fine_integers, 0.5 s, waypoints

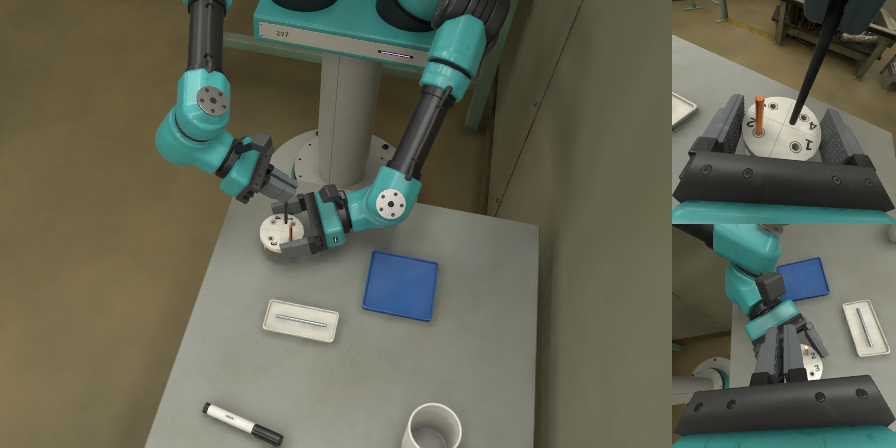R 805 5 161, 0 87 -50, 100 0 0, 5. L 812 2 54, 40 -90 -18, -91 -41 0, 79. Camera 1530 181 1111, -58 -7 -81, -20 98 6
80518,485,16131,-15851,-15742,-9164,482,81195,211,5413,16660,-10850,13977,7904

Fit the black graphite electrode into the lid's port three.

83268,-1624,14996,-15847,-15729,-9178,0,81228,215,5406,16661,-10843,13977,7306
